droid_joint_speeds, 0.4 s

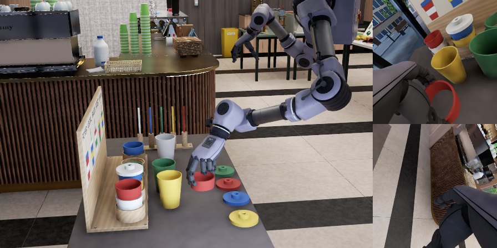R joints 15 32 132 -164 115 -171, 420 -300 335, -13 -28 -95, 99 -8 -11, 96, tips 15 -12 123, 26 105 124, 5 106 125, -16 106 122, -40 102 103. L joints -30 41 103 -3 -66 92, 293 556 92, 1 0 -100, -39 -92 -1, 74, tips 15 -2 125, 25 -91 126, 5 -91 125, -11 -40 61, -27 -37 55. Torso joints 594. Base. Camera -201 1726 670, 40 -86 -30, -91 -42 -2

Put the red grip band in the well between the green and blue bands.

[0.00, 0.01, 0.00, 0.01, 0.00, 0.00, 0.00, 0.000, 0.000, 0.000, 0.000, 0.000, 0.000, 0.000, 0.000, 0.000, 0.000, 0.000, 0.000, 0.000, 0.000, 0.000, 0.08, 0.37, 0.42, 0.34, -0.31, -0.13, 0.38, 0.000, 0.000, 0.000, 0.000, 0.000, 0.000, 0.000, 0.000, 0.000, 0.000, -0.003, -0.008, 0.000, -0.003, -0.004, -0.001, 0.000, 0.000, 0.000]
